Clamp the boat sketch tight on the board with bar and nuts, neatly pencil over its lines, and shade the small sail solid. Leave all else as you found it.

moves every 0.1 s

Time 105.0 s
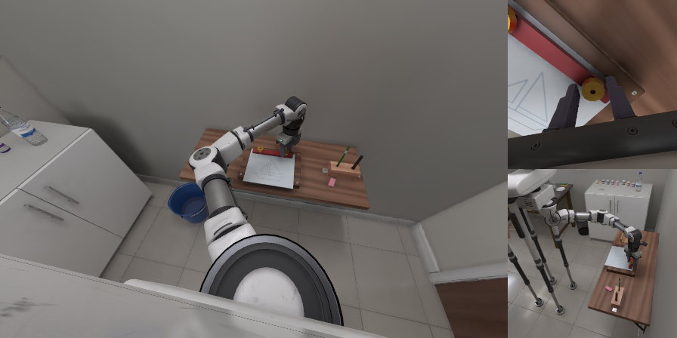C552 R536644386500600500564500577037e467597328

R500500500500442500500
R500500500500441500500e504509499
R500500500500447501500
R500500500500459500500
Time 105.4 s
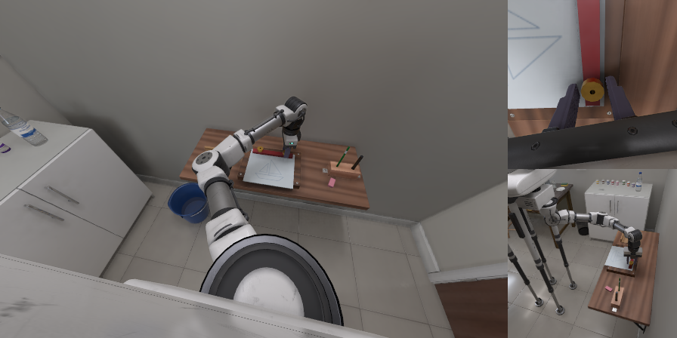C552 R536644386499600500490500600037e469601328

R500501500500474500500
R500500500500487500500
hold
hold
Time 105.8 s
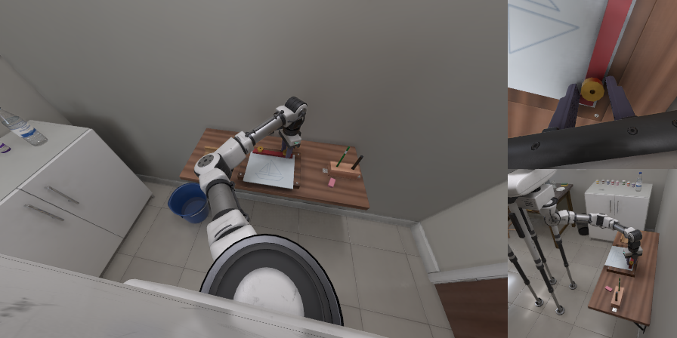C552 R536644386500600499466500594037e470603328

R500500500500501500463
hold
hold
hold
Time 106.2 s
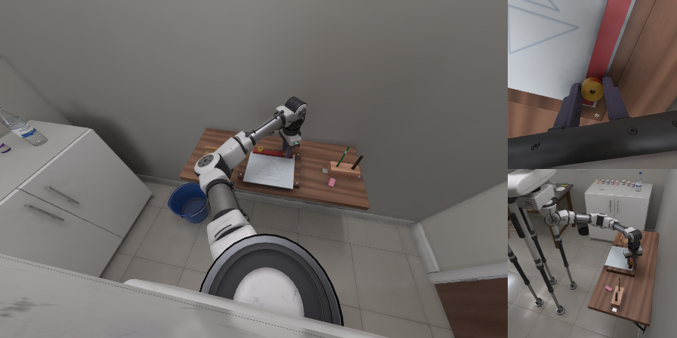C552 R536644386500600500467500594026e470603328

hold
hold
R500500500500506500500
R500500500500516500500e497494501
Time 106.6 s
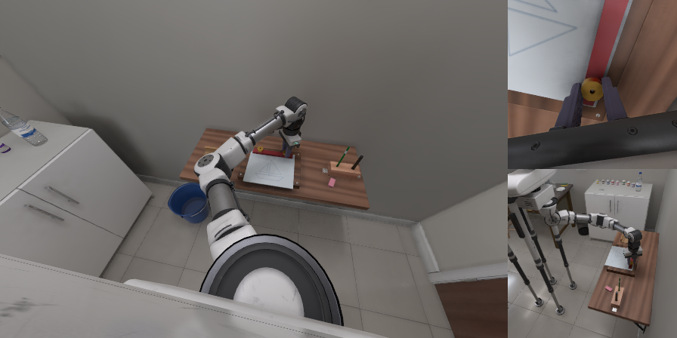C552 R536644386499600500472500596026e470603328

R500500500500530500500
R500500500500543500500
R500500500500552500500e496490501
R500500500500556500500
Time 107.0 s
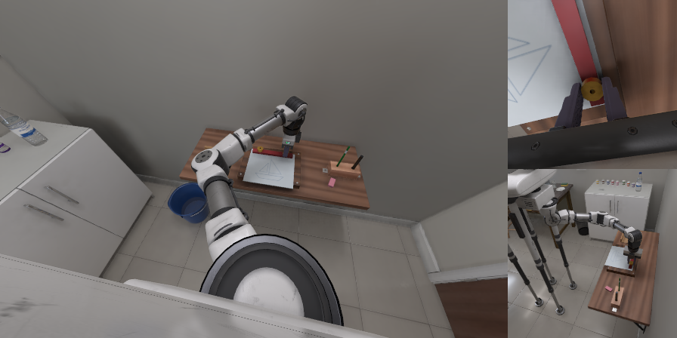C552 R536644386499600500533500594026e468599328

R500500500500557500500e496489501
R500500500500557500500
R500500500500556500500e497490501
R499500500500556500500
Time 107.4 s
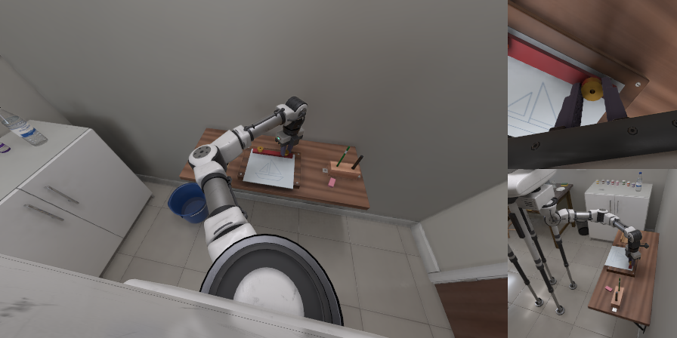C552 R536644386499600500590501543026e467595329

R499500500500556500500
R499500500499557500500e497492500
R499500500499557500500
R499500500499557500500
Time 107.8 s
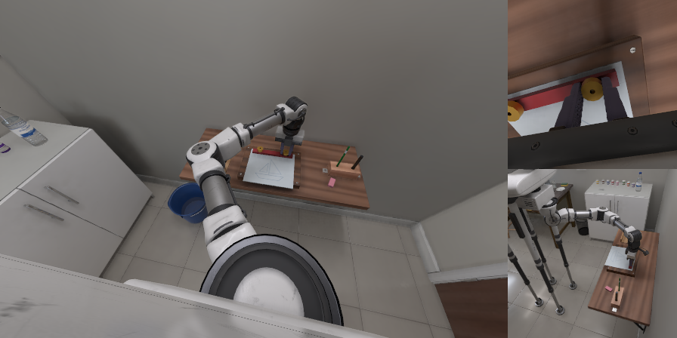C552 R536644386500600500594501465026e466592329

R499500500499556500500e499492501
R499500500499556500500
R499500500499556500500
R499500500499556500500e500494501
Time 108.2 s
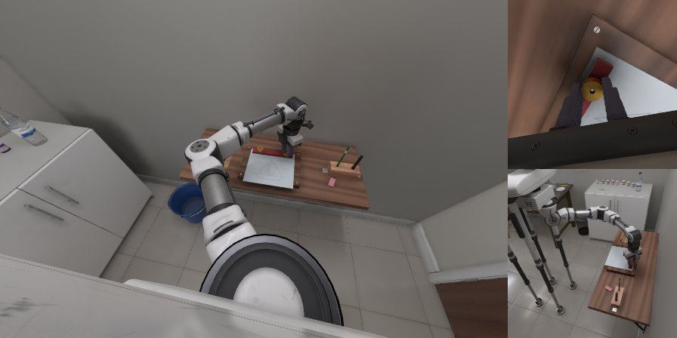C552 R536644386500600500542500409026e466590329

R499500500499556500500
R499500500499557500500e500494501
R499500500499557500500
R499500500500557500500e501493502
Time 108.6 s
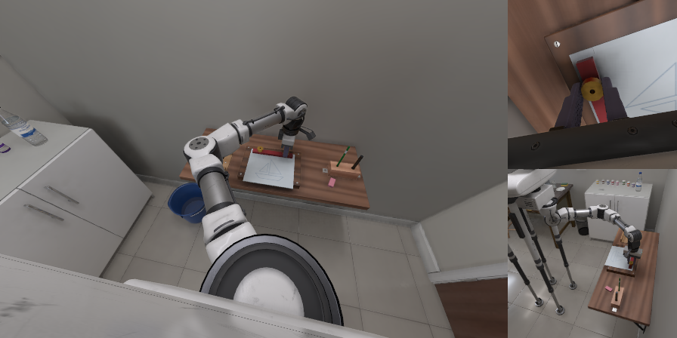C552 R536644386500600500464500407026e466588329

R499500500500556501500
R499500500500557501500
R499500500500557500500e500494501
R499500500500558500500
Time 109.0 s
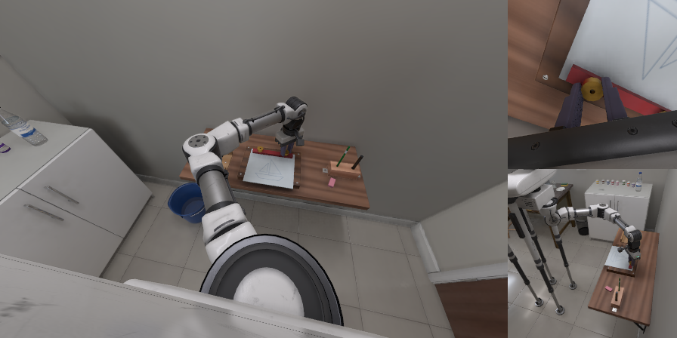C552 R536644386500600500409500458026e465586330

R499500500500558500500
R499500500500558500500e501497501
R499500500500553500500
R499500500500543500500
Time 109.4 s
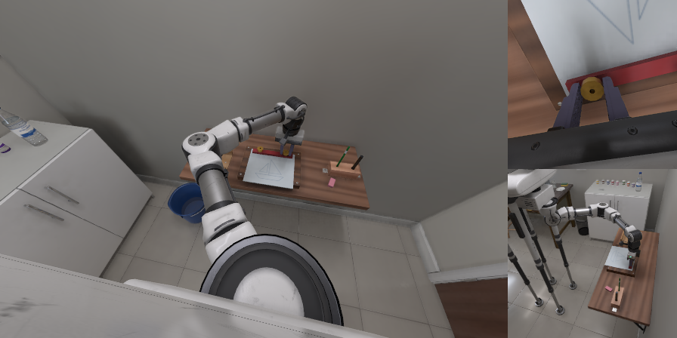C552 R536644386500600500405500530029e465584330

R499500500500528501500
hold
hold
R499500500500501500500
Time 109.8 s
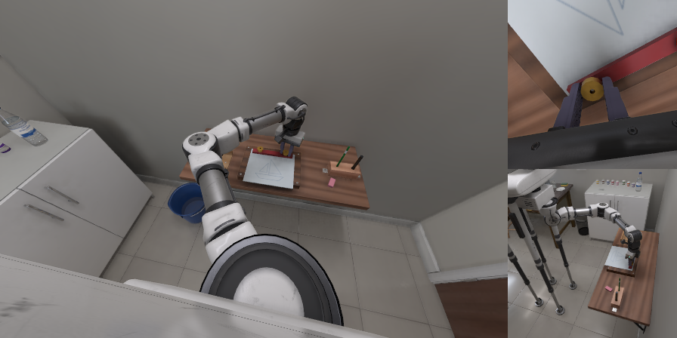C552 R536644386499600500411500546028e466584330

hold
R499500500500505500500e499496500
R499500500500513500500
R499500500500520500500
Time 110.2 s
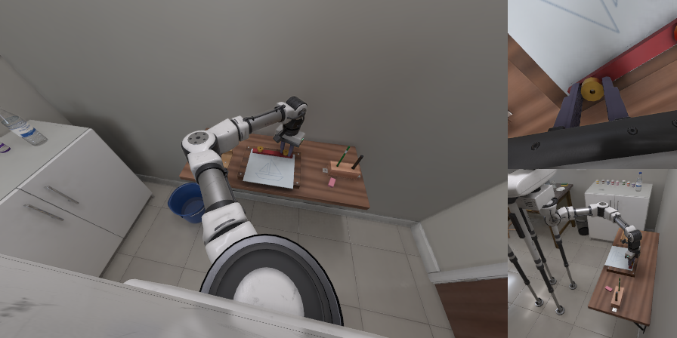C552 R536644386500600500417500556028e465583330

R499500500500523500500
R499500501500518500500
R500500501500509500500
hold
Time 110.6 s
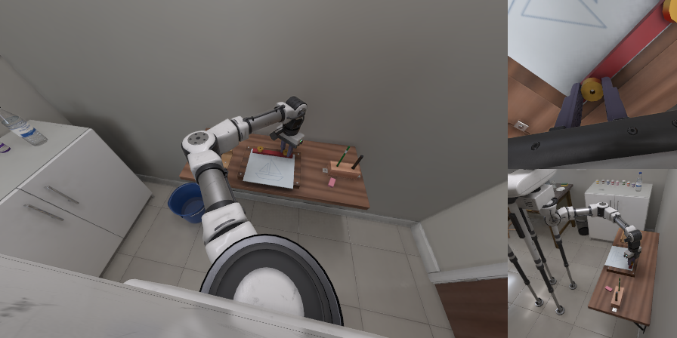C552 R536644386500600500429500571026e465584330

hold
R499500500500501500512
hold
hold
hold
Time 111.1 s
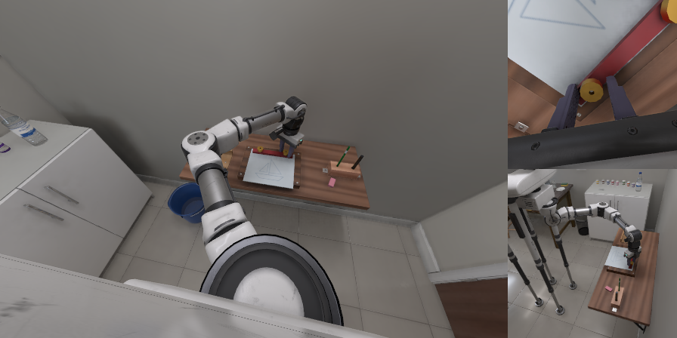C552 R536644386500600500430500571038e465584330

R501500500500500500500
R501500500500494500500
R501500500500486500500e500498500
R500500500500473500500
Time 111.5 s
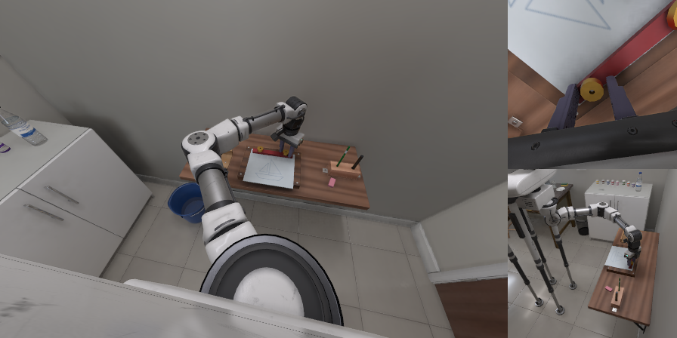C552 R536644386500600500421500561038e465584330

R500500500500461501500
R500500500500453500500e500501500
R500501500500449500500
R500500500500447500500
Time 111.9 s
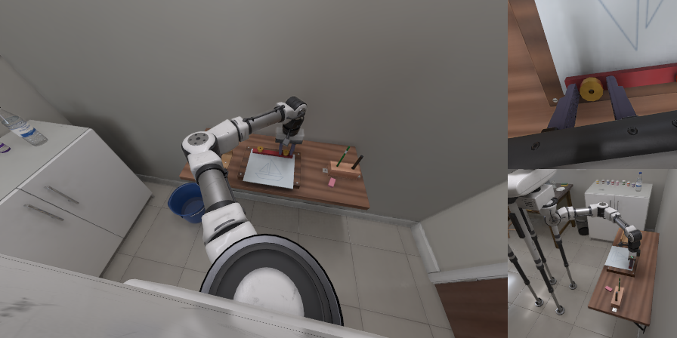C552 R536644386500600500400500500038e465584330

R500500500500447500500e502504501
R500500500500447501500
R500500500500447501500
R500500500501447500500e500502500
